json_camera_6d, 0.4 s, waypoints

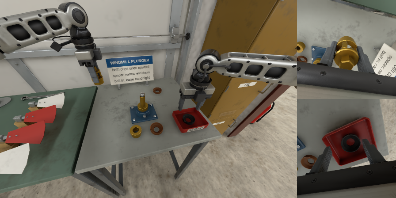R 183 38 447, 0 74 67, 100 -2 3, 70. L -230 -97 441, 0 76 65, -23 -63 74, 43. Base. Head -2 40. Camera 395, 0 -76 -65
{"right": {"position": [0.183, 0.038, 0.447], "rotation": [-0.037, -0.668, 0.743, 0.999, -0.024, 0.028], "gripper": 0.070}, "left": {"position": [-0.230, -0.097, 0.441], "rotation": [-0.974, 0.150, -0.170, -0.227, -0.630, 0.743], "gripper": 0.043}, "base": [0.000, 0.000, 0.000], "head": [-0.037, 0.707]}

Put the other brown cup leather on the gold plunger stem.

{"right": {"position": [0.114, -0.049, 0.538], "rotation": [-0.035, -0.792, 0.609, 0.999, -0.020, 0.031], "gripper": 0.073}, "left": {"position": [-0.230, -0.098, 0.440], "rotation": [-0.974, 0.151, -0.169, -0.226, -0.630, 0.743], "gripper": 0.034}, "base": [0.000, 0.000, 0.000], "head": [-0.038, 0.706]}
